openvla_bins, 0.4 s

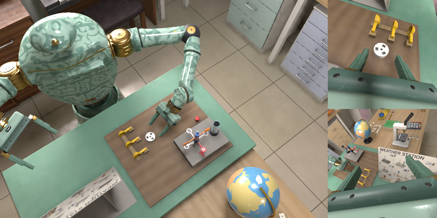R -372 120 812, 77 54 34, -41 82 -40, 110. L -36 91 1237, -58 73 36, -63 -69 37, 66. Camera 1201, -4 -45 -89

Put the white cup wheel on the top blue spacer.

128 128 128 128 128 128 255 118 143 135 128 128 128 153
